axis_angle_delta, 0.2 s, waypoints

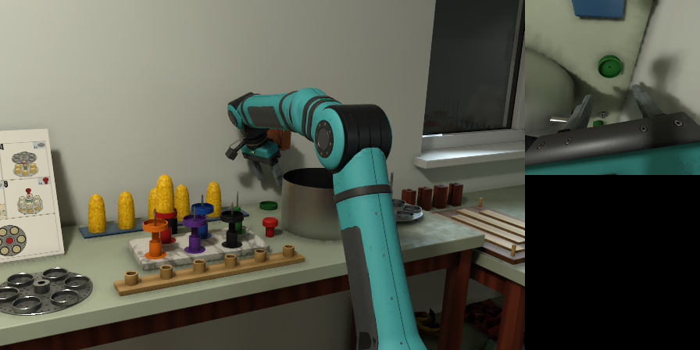R 870 -215 90, 9 -42 -91, 98 21 0, 70. Camera -492 639 505, 83 -50 -24, -51 -86 3

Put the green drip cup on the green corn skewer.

position: 0.0 -0.2 -2.1; rotation: -0.52 -0.47 -0.71 0.1
